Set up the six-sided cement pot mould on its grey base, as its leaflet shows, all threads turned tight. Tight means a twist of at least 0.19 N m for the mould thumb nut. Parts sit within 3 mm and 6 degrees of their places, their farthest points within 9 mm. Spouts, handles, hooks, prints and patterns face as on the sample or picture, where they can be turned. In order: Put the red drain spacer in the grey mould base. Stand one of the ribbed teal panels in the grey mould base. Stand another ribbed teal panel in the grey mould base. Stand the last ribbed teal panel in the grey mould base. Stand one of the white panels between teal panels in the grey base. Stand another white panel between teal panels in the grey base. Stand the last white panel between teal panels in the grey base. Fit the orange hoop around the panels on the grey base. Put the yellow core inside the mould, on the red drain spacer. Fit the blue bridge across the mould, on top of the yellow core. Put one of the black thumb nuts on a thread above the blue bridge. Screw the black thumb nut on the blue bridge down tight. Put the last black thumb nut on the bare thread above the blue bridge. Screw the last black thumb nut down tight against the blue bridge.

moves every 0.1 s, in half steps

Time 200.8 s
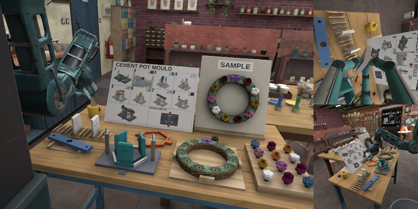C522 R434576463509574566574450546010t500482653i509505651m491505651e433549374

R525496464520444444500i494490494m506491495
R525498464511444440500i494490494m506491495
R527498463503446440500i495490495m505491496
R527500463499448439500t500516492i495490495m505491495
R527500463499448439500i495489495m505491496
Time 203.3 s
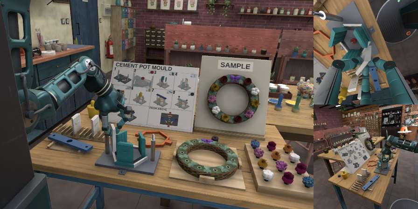C522 R462600426500599512405504468010t500482652i510506651m490506651e428548350

R500546498508502498500i496489496m503490496
R498530498i496490495m503490496
R500516500i496490495m503490496
Ri496490495m503490496
Ri496490496m503490496
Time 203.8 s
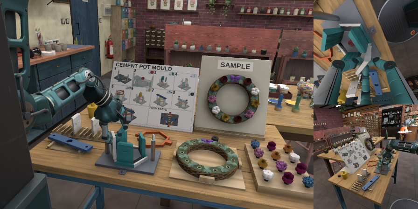C522 R462606425501599515405506469010t500482652i510506650m490506650e427548348

Ri496490496m503490496
Ri496490496m503490496
Ri496490496m503490496
Ri496490496m503490496
Ri496490496m503490496
Ri496490496m503490496
R502500502i496490496m503490496
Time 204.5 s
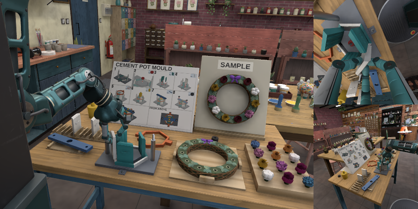C522 R462605425501599515405506469010t500482652i510506650m490506650e427548348

R507502503502500502500i496490496m503490496
R511502504i496490496m503490496
R511502502502498502500i496490496m503490496
R511504502502498502500i496490496m503490496
R511504502502500502500i496490496m503490496
